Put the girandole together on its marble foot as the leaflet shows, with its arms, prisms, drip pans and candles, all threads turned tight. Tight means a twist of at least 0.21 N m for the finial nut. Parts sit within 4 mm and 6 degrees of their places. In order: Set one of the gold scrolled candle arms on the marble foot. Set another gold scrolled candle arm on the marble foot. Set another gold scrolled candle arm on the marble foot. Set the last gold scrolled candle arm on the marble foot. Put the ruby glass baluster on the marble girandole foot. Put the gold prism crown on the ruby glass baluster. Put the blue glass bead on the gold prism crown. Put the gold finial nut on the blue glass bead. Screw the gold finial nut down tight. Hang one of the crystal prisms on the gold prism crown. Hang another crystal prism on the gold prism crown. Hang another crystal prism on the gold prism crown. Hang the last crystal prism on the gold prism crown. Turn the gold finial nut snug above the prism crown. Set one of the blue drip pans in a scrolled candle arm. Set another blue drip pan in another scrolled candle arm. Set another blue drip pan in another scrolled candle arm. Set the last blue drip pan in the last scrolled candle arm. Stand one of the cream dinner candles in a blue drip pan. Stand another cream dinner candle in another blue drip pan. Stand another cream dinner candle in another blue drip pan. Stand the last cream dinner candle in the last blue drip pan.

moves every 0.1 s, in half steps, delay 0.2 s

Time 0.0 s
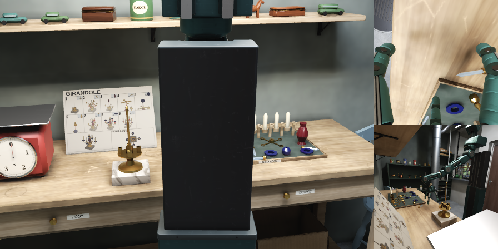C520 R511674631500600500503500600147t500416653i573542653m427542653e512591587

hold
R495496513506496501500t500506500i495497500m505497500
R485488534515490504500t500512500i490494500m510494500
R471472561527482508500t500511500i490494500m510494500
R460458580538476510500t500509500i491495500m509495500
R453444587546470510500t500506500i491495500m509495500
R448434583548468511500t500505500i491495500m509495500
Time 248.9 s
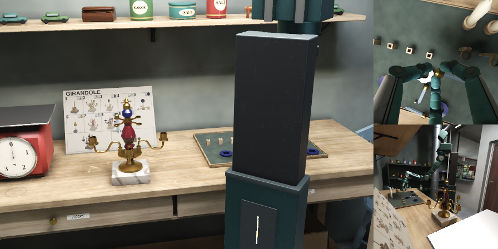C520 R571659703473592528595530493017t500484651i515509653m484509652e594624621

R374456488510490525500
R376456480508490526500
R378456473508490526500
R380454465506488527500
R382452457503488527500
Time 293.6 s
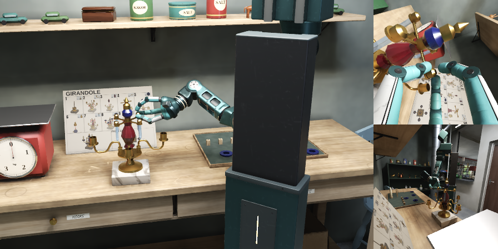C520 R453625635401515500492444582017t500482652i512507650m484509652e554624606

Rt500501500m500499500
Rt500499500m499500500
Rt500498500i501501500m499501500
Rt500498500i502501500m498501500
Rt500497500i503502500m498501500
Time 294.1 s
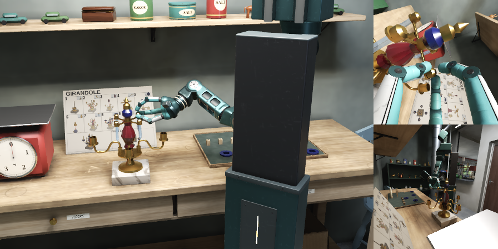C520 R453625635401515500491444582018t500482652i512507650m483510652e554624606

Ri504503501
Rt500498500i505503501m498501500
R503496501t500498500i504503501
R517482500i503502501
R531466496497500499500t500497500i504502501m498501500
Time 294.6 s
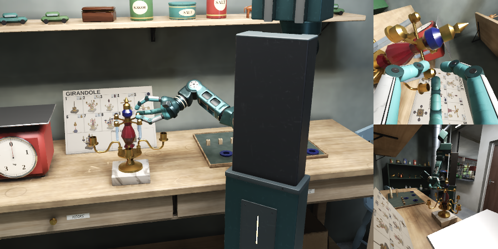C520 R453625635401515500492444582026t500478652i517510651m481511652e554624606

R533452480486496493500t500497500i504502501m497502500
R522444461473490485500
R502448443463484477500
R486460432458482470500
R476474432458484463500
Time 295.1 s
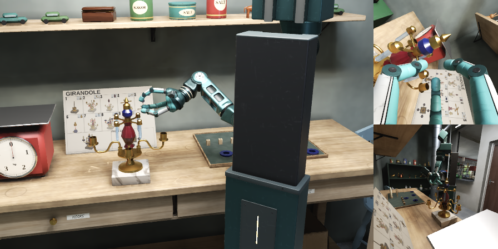C520 R459616631402520495486453587034t500474652i522513652m478513652e555624607

R472482437459486458500
R469486446464492454500
R465492456471500450500
R463498467479506447500
R462502475483512446500
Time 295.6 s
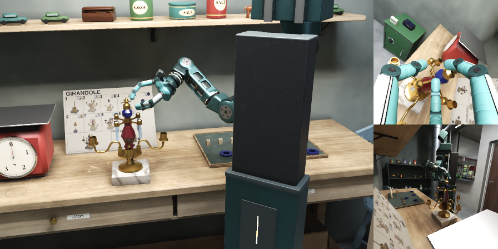C520 R452609613418549471466499594035t500474652i522513652m477513652e538611611

R463506481488516446500
R464512486491520448500
R466522492498520453500
R466530496501518463500
R472536497502514477500
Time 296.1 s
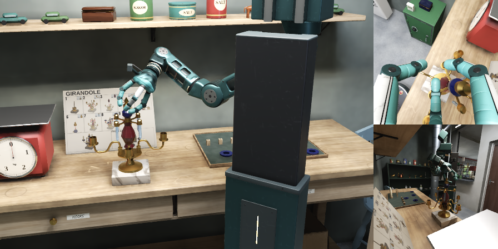C520 R443612607445579472485524596035t500474652i522513652m477513652e523595610

R479536495502508489500
R491522497
R497506499
hold
hold
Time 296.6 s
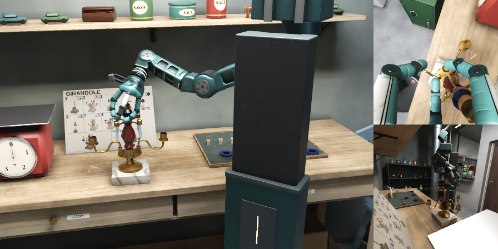C520 R438620607457587476497525597035t500474652i522513652m477513652e520590608

R492514498
R483526497498498501500
R481528496
R483524497
R490514499
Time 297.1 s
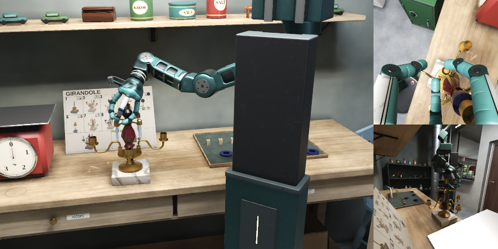C520 R436623606456587476496525597035t500474652i522513652m477513652e519589608

R496504501
R498500504
R496500505
R493500504
R493500504
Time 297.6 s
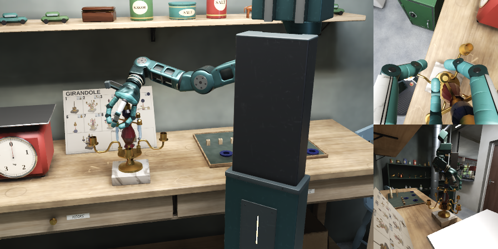C520 R434626606456586476496525597035t500474652i522513652m477513652e517586608

hold
Rm501499500
hold
hold
Rm502499500
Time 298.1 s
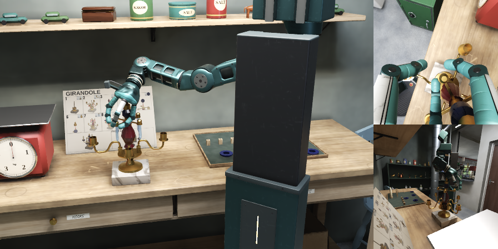C520 R433626606455586476497525597036t500474652i522513652m476514653e517585608

hold
hold
Rm503499499
hold
hold
R499500503
R501500502
Rm503498499
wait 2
R497500502
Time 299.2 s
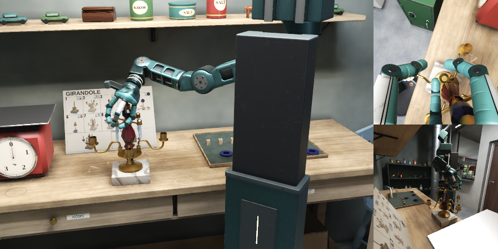C520 R434626606456586476497525597035t500474652i522513652m477513652e517586608

R493500504
R492500506
R493500507
R493500507
hold
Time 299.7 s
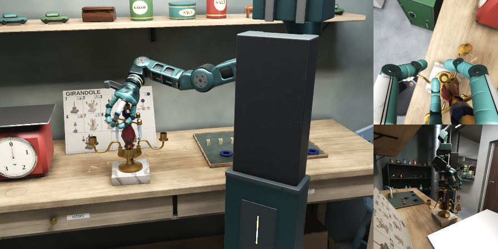C520 R433626606456586476497525597035t500474652i522513652m477513652e517584608

hold
hold
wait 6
R495500503
R498500504
hold
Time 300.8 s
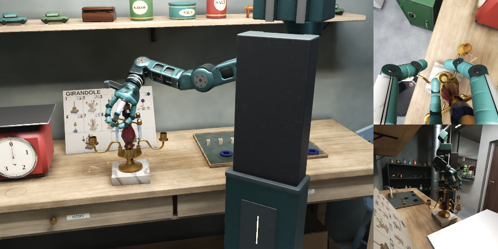C520 R433626606455586477497525597036t500474652i522513652m477513652e517585608

Rm504498499
hold
hold
R493500504
R492500506
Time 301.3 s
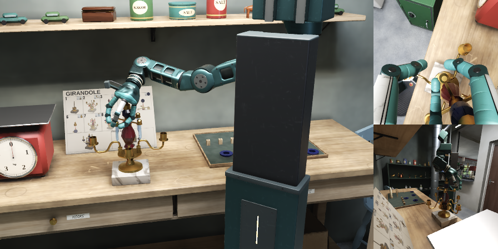C520 R433626606455586477497525597035t500474652i522513652m477513652e517585608

R490500507
hold
R491500508
R491500508
hold
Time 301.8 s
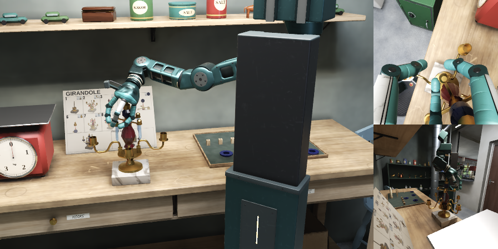C520 R433626606455586477497525597036t500474652i522513652m477513653e517584608

hold
hold
hold
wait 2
R497500507
R499500506
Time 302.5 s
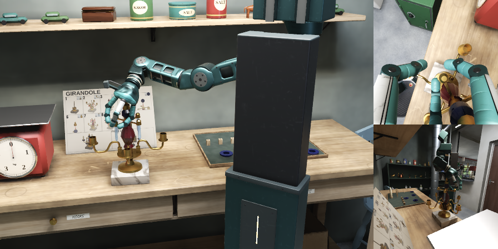C520 R433626606455586477498524597036t500474652i522513652m477513653e517584608

R499500506
R499500506
Rm504498499
hold
hold
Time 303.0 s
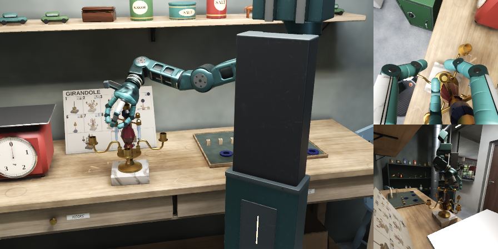C520 R433626606455586477497524597035t500474652i522513652m477513653e517585608

R496500508
R493500507496498498500
R491500508
R490502509496496498500
Rm503498498
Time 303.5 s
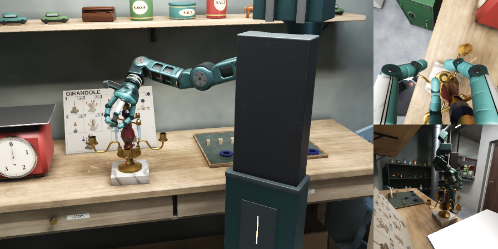C520 R433626606456587477498525597035t500474652i522513652m478513653e516582608

hold
Rm501499499
hold
R503504505
R507504503m501500500
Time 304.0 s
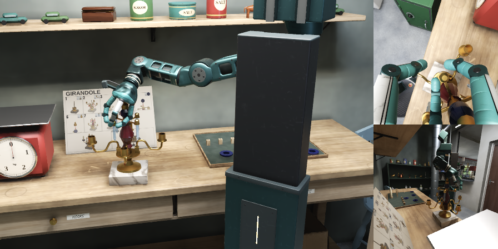C520 R431625607455586478498524597034t500474652i522513652m478512652e515580609

hold
hold
Rm500500501
hold
R504500509
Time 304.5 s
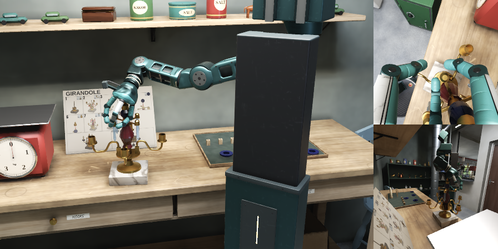C520 R432626606455587478498524597034t500474652i522513652m478512652e516583608

R511486512m499500500
R521472513495496496500
R525456505495502489500
R522444497499514481500
R511440495507528474500
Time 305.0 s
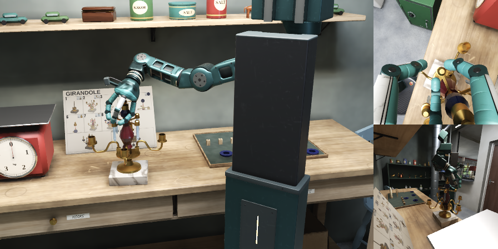C520 R434622608457587477498525597035t500474652i522513652m478513653e517584609

R500448500511540471500
R494454509513548472500
R492456517512552475500
R493458522510552479500
R497460524510554483500
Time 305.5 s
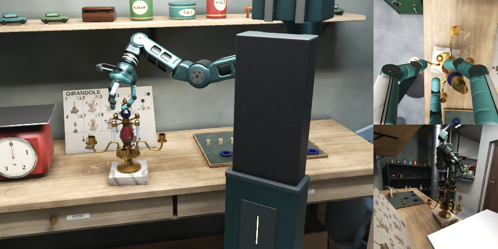C520 R436608610474596495534514593035t500474652i522513652m478513653e514580606

R503464522512556485500
R506466520510556486500
R507470522508556487500
R510480522508558487500
R513486523508558490500
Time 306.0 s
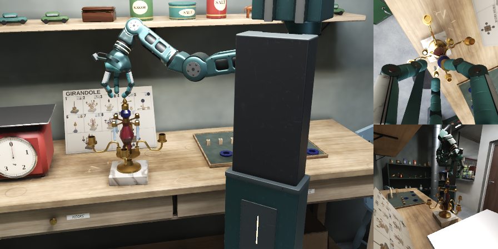C520 R437598617493599513579498561035t500474652i522513652m478513653e509572601

R513492520507558493500
R514504517507556493500
R512520514507552496500
R508544509506536498500
R503562505503518501500
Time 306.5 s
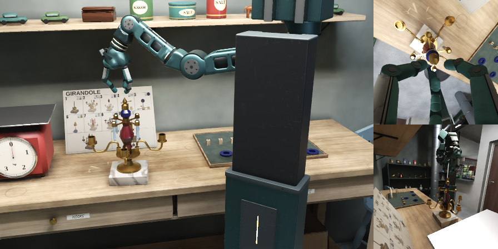C520 R440597622508598518598489518035t500474652i522513652m478513653e508570598

R501560502
R501548502
R500538500
R502534499
R502520499
